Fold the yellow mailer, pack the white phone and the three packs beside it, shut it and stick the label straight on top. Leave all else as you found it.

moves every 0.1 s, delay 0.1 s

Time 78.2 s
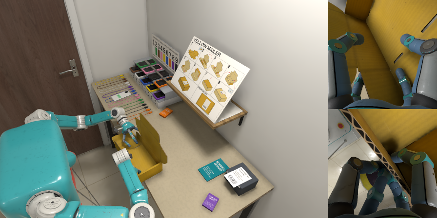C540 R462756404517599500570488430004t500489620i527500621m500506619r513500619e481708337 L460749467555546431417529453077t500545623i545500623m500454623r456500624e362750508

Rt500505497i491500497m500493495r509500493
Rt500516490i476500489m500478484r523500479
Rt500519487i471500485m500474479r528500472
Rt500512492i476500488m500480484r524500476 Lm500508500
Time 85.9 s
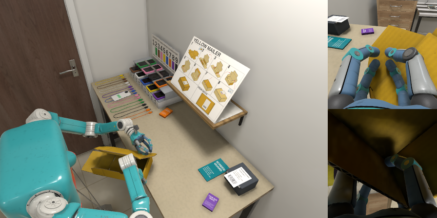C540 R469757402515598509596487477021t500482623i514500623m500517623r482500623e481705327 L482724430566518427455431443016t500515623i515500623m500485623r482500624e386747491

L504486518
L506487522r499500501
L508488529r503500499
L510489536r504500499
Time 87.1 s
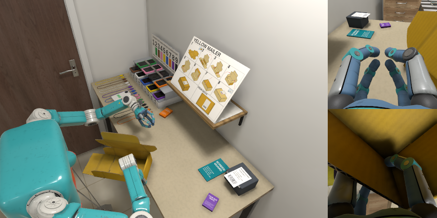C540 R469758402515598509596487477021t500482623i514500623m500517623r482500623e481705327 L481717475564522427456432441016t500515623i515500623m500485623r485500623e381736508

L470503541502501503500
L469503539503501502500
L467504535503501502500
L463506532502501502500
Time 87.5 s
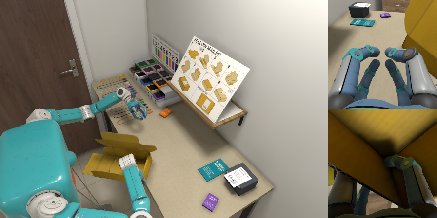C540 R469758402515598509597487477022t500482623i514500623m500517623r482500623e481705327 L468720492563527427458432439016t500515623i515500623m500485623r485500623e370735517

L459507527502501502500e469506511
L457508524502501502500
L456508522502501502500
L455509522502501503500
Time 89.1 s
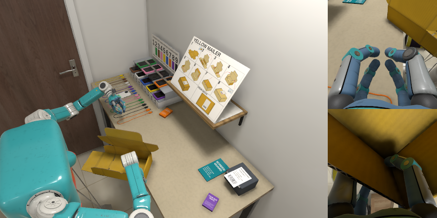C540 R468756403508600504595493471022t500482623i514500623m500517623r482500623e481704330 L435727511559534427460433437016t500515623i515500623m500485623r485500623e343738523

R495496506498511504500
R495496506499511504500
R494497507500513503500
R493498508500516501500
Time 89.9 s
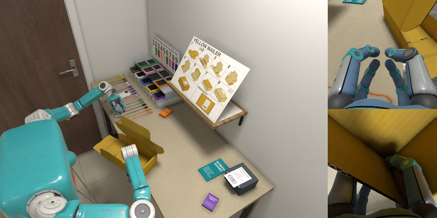C540 R462755410503600500576498435021t500482623i513500623m500517623r482500623e481706340 L435727511559534427460433437016t500515623i515500623m500485623r485500623e343738523

R492499509500517500500
R493499508500516500500
R494500506500513500500
R495501505500510500500
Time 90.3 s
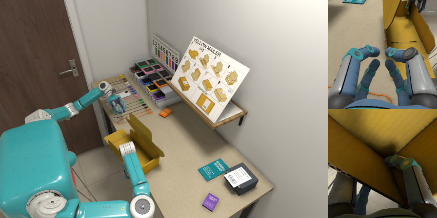C540 R460755413503600500559498419021t500482623i513500623m500517623r482500623e480707344 L435727511559534427460433437016t500515623i515500623m500485623r485500623e343738523

R495501505500509500500
R496500504500508500500
R497500502500505500500
hold
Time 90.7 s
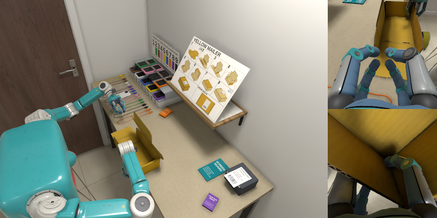C540 R458756415504600499550498414022t500482623i514500623m500517623r482500623e480708347 L435727511559534427460433437016t500515623i515500623m500485623r485500623e343738523

hold
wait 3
R499498498
hold
hold
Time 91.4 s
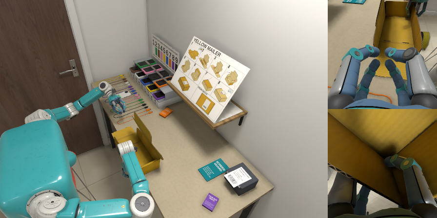C540 R458756415504600499550498414022t500482623i514500623m500517623r482500623e480708346 L435727511559534427460433437016t500515623i515500623m500485623r485500623e343738523

hold
Ri496500498 L503506477502499502500
Ri499500500 L507513455504499504500
Rt500498500i502500500m500502500r498500500 L509516446505499504500
Rt500497500i503500500m500503500r497500500 L509516448505498504500e504513490
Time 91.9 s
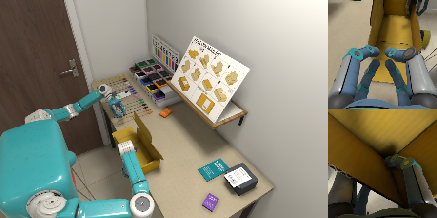C540 R458756415503600499550498414022t500482623i514500623m500517623r482500623e480708346 L438731499558539429463434434016t500515623i515500623m500485623r485500623e343741521

Rt500495500i504500500m500505500r495500500 L510517448505498504500
Rt500491500i512500500m500508500r492500500 L513516450505499504500
Rt500491500i513500499m500507500 L520516452506500505500
Rt500492500i512500499 L526516455506500505500
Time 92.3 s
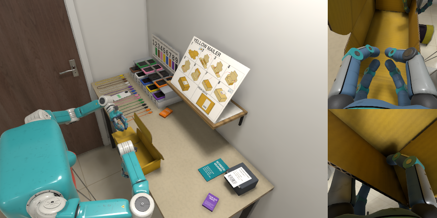C540 R458756415503600499550498413034t500475623i521500623m500523623r476500623e480708346 L443739478557548434469438428016t500515623i515500623m500485623r485500623e349745517

Rt500496500i509500499 L529516456506500505500
Rt500499500i506500500 L529516457506500506500e541502483
Rt500502499i499500500m500498499r503500499 L529515458506500506500e541501480
Rt500508498i489500498m500489496r511500496 L527516462506499505500e537500480
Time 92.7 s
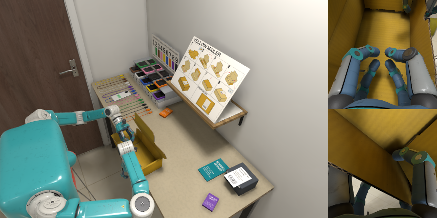C540 R458756415503600499550498413043t500470623i531500622m500527623r473500623e480708346 L456746459552559438474442423016t500515623i515500623m500485623r485500623e367745510

Rt500514495i479500493m500481492r520500492 L518518473505499503500e523502484
Rt500516494i475500490m500477489r523500489 L508520486
Rt500509496i484500493m500487494r513500494 L502521495
R499499499500499500500t500502501i493500499m500497501r502500501 L500520499500500500500
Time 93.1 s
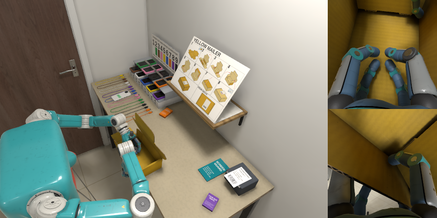C540 R458756415504600499550498414010t500484618i515500618m500508615r493500615e480708346 L463755449550564442476445420016t500515623i515500623m500485623r485500623e372747505

R500499497500493499500t500497503i499500501m500503504r496500504 L499514500
R501499495500486498500t500495504i502500502m500505505r494500505 L499512500
R502501493500483497500t500490504i511500504m500519506r483500506 Lm500495502r495500502
R503502492500482497500t500490503i513500504m500523506r483500505 Lm500494502r493500502
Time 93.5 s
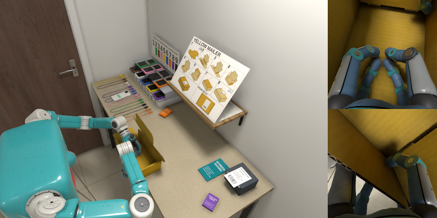C540 R458756414506600500561497421014t500482621i518500620m500510619r489500619e480707345 L463756448551563442476446420012t500515623i515500623m500489621r490500621e372747505

R504502493500482497500i513500503m500524504 Lm500493503r492500503
R505501494500482497500i510500502m500519502 Lm500492503
R506500495501482496500i507500501m500514501 Lm500491503r490500504
R508500497501482496500r499500500 Lm500490503
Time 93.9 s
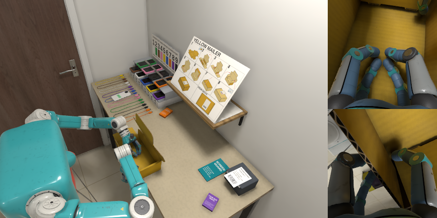C540 R458757410510599502580494440043t500473623i530500624m500530623r474500623e481706341 L463756449551564442476446419012t500515623i515500623m500489622r490500621e372747505

R507500498500482497500i501500500m500506501 Lm500489504r489500505
R506499497500482497500m500494500 Lr488500505
R505499497500482497500i498500500m500490499 Lm500488504r487500504
R505500497500483497500i497500500m500490499 Lm500487504r486500504
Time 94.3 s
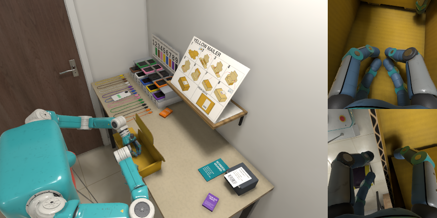C540 R461757409513599506592490463049t500473623i533500624m500535624r473500623e481704338 L463756448551564442476446419012t500515623i515500623m500489622r489500622e372747505

R504499498500490498500i496500499 Lm500486505r485500505
Ri495500499 Lm500485505
Ri494500499 Lr484500505
R501499500500500500500i494500499 Lm500484505r483500505
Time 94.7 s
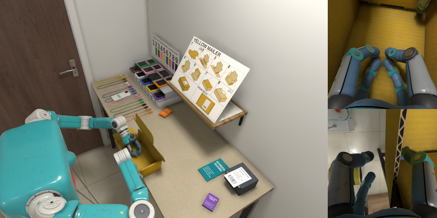C540 R462757409515599508596488475041t500473623i531500624m500528623r473500623e481704337 L463756448551564442476446419012t500515623i515500623m500489622r489500622e372747505

Ri494500499 Lm500483505r482500505
Ri494500499
Ri494500498 Lm500482506r481500506
Rt500505500i497500499m500495500r506500500 Lm500481506r480500506
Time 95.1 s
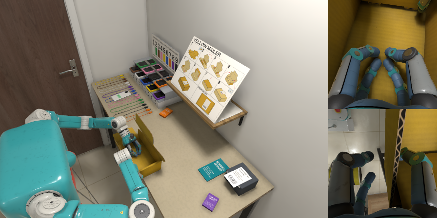C540 R462757409515599508596488475041t500473623i529500624m500527623r473500623e481704337 L463756448551563442476446419012t500515623i515500623m500489622r489500622e372747505

R502499499i498500499 Lm500480506r479500506
R503499499t500505500i499500500m500495500r506500500 Lm500479506r478500506
R504499499t500505500m500501500r506500500 Lr477500506
R504499499t500505500r506500500 Lm500478506
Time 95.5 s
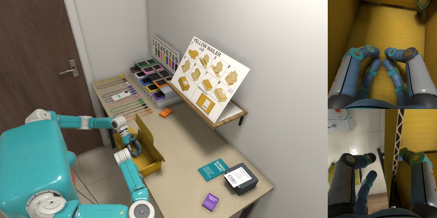C540 R463757409515599508596488475032t500478623i529500624m500524624r479500624e481704336 L463756448551563442476446420013t500515623i515500623m500489622r489500622e372747505

R505499499t500505500r506500500 Lm500477506r476500506
R505499499t500505500r506500500 Lm500476506r475500506
R505499499500501500500t500505500r506500500
R505499499t500505500r506500500 Lm500475506r474500506
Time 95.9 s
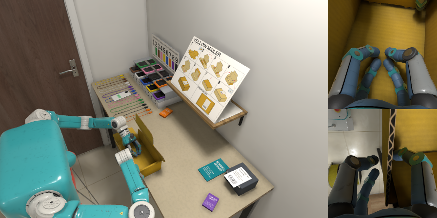C540 R464757408515599508596488475028t500484623i529500624m500526624r485500624e481703335 L463756448551563442476446420013t500515623i515500623m500488622r488500622e372747505

R505499499t500505499r507500499 Lr474500506
R505499499t500505499r507500499 Lm500474506r473500506
R504499499t500500499r506500499 Lr473500506
Rt500507497i487500496m500488496r511500494 Lm500474506r472500506
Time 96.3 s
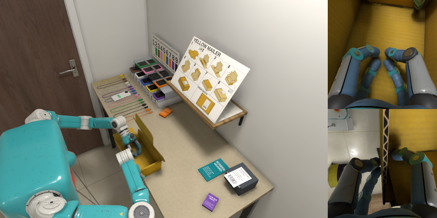C540 R465756408514599508596488475024t500488623i529500624m500526624r491500624e481703335 L463756448551563442476446420014t500515623i515500623m500487622r487500622e372747505

Rt500516490i473500487m500475488r523500483 Lm500474506
Rt500523483i462500477m500466478r532500471 Lm500473506r472500506
Rm500474482 Lr472500506
Rt500519486i471500482m500479486 Lr471500506
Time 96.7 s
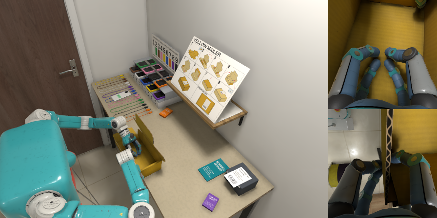C540 R465757408514599508596488475005t500493620i520500621m500512618r496500621e481703335 L463756448552563442476446420015t500515623i515500623m500486622r487500622e372747505

Ri474500484r528500475 Lm500473506
R503497501500507499500
R503497501500513499500 Lm500472506r471500506
R503497501500517500500 Lr470500506
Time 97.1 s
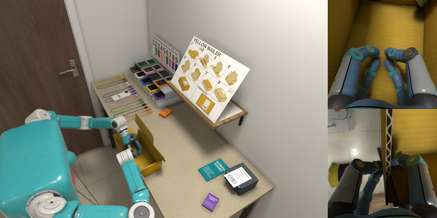C540 R465757408515599507594488469004t500494620i519500621m500511618r496500621e481704336 L463756448552563442475446420015t500515623i515500623m500486622r487500622e372747505

R503497501501518500500
R503497501501518499500
R503497500500518499500 Lr470500506
R503497500500518499500i474500482 Lm500472506
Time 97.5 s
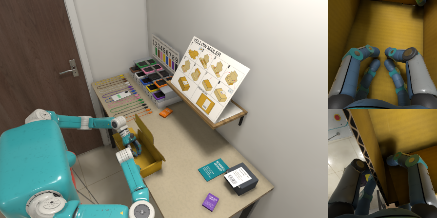C540 R465757408516599504585488448004t500494620i518500621m500511618r497500621e481705338 L463756448552563442475446420015t500515623i515500623m500486623r486500623e372747505

R504497500500518499500 Lr469500506
R504497499499513499500 Lm500471506
R504497498499507499500
Rm500478485 Lr469500506
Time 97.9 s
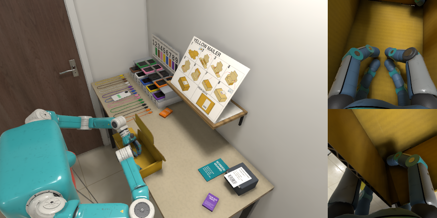C540 R464757408516599501575488435005t500494620i519500621m500513619r497500620e481705339 L463756448552562441475445420016t500515623i515500623m500486623r486500623e372747505

hold
Rt500517487r526500476 Lm500471506
R505498498500497499500t500512491i478500487m500483489r519500483 Lr468500506
R506498498500490499500t500500499i488500496m500494498r502500496
R506498498500486499500t500490503i498500502m500503504r487500503
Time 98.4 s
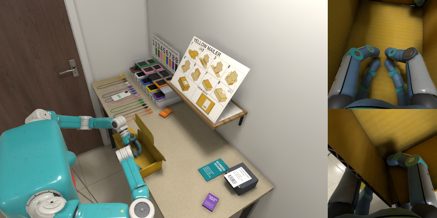C540 R465757408516599502578489439006t500494620i518500621m500513619r497500620e481705338 L463756448552562441475445420016t500515623i515500623m500485623r486500623e372747505

R506498499499485499500t500489503i500500502m500505504r486500503 Lm500471506
R506499499499485499500t500491503i500500502m500506504
R505499499500485499500t500494501i499500501m500504502
R505499498500484499500t500498501m500501501
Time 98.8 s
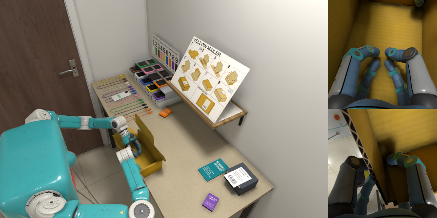C540 R465756408516599506590488459021t500483623i518500623m500518623r484500623e481703336 L463756448552562441475445420016t500515623i515500623m500485623r486500623e372747505

R505500499500484499500
R504500500500489500500t500501500 Lr468500505
hold
Ri498500499
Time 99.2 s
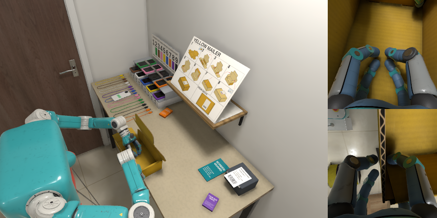C540 R466756408514599509597488477023t500482624i519500624m500518624r482500623e481703334 L463756448552562441475445420016t500515623i515500623m500485623r485500623e372747505

Lm500471506
L498513502
L498503502
L498491501
Ri498500499 L501480498497499499500
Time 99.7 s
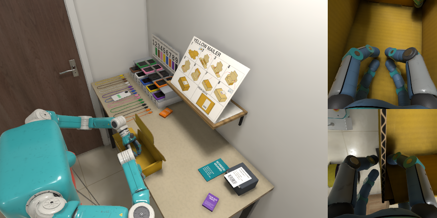C540 R466756408514599509597488477022t500482623i518500624m500518624r482500623e481703334 L463754448551563442476445420024t500515623i515500623m500478626r477500626e373746506

Ri498500499 L504472494492499494500m500485502r483500502
L506464488487498488500m500505499r505500500
Rm500500499 L508461484485497486500m500521495r523500496e499514485
L513466479485498486500m500524494r526500495
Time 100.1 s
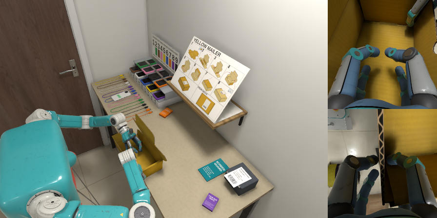C540 R467756408514599509596488476023t500482623i518500623m500519624r482500623e481703334 L465742445559549435471438427038t500515623i515500623m500463629r460500629e373749503

Rm500499499 L519473474487499488500m500518495r520500495
Ri497500499 L523481469489501490500
L526486465491502492500
Rm500498499 L527492465493501493500
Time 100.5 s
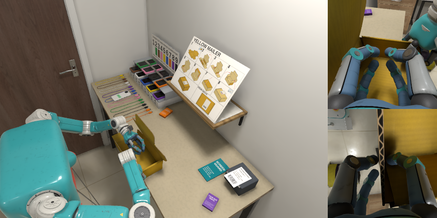C540 R467756408514599509596488476023t500482623i518500623m500519623r482500623e481703334 L474731433565526428460431439018t500515623i515500623m500484624r483500624e380751492

L527498467495500495500
L526501469496500496500
R499499499 L524503470496500496500
L515502481
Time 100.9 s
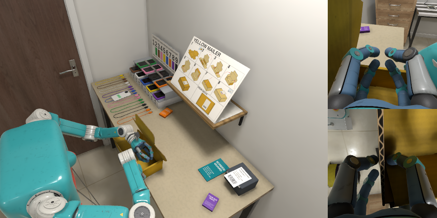C540 R467756408514599509596488476023t500482623i518500623m500519623r482500623e481703334 L486730418565516426455430445017t500515623i515500623m500485623r484500623e389750481

L505500493
Rm500497499
L499499500
hold
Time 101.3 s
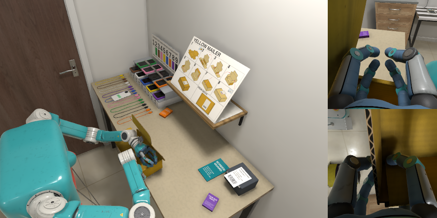C540 R467756408514599509596488476023t500482623i518500623m500519623r482500623e481703334 L488731415566514426454430446017t500515623i515500623m500485623r484500623e390749479

Rm500496499 L500501500
L503508500500498500500e497504493
L505514500e497506491
Rm500495499 L505516500500498500500e497506494
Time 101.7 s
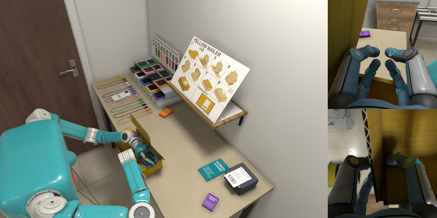C540 R467756408515599509596488476025t500482623i518500623m500521624r482500623e481703334 L489732415567513427454430445012t500515623i515500623m500490621r484500623e389750477

R500500500500500500500m500493498 L504519500m500494502
L503521499m500491503
Rm500491497 L503524499m500489504
Rm500491496 Lm500487505
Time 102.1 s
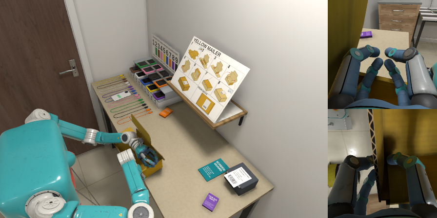C540 R466756408515598509596487476026t500482623i519500623m500522625r482500623e481703334 L490733415568512428453431445008t500515623i515500623m500493620r488500622e389751477

Rm500490496 Lm500486505
R502500501i496500499 Lm500484506r496500502
Rm500489495 Lm500483505r495500502
L502521499m500482505r494500502
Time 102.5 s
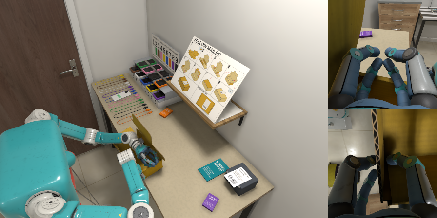C540 R466756408515598509596487476025t500482623i518500623m500521624r482500623e481703334 L490733415568512428453431444010t500515623i515500623m500491621r489500622e389751477

Rm500488495 Lm500481505r493500502
Rm500488495 L500515498m500480506r492500502
L496502497m500478506
Rm500488494 L490493501499497504500m500478506r492500502
